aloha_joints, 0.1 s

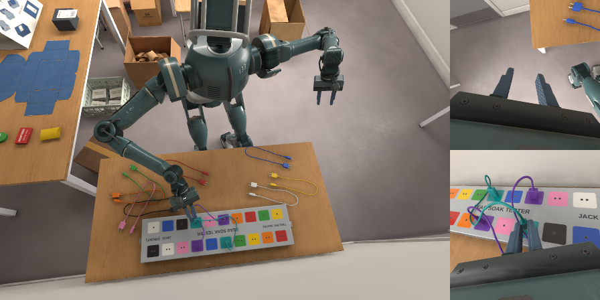R joints 60 69 -75 112 -148 44 58, 559 -312 93, 79 8 -61, 10 -100 0, 11. L joints 119 98 -88 136 -89 103 0, 315 398 256, 35 13 -93, -53 -79 -31, 42. Torso joints 305. Base. Camera 697 -267 1045, -37 18 -91, 36 93 4
[2.084, 1.710, -1.531, 2.368, -1.550, 1.799, 0.005, 0.38, 1.039, 1.211, -1.307, 1.953, -2.582, 0.768, 1.018, 0.10, 0.305, 0.000, 0.000, 0.000]

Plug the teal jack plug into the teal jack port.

[2.084, 1.710, -1.531, 2.368, -1.550, 1.799, 0.005, 0.38, 1.029, 1.191, -1.306, 1.931, -2.599, 0.761, 1.025, 0.00, 0.305, 0.000, 0.000, 0.000]
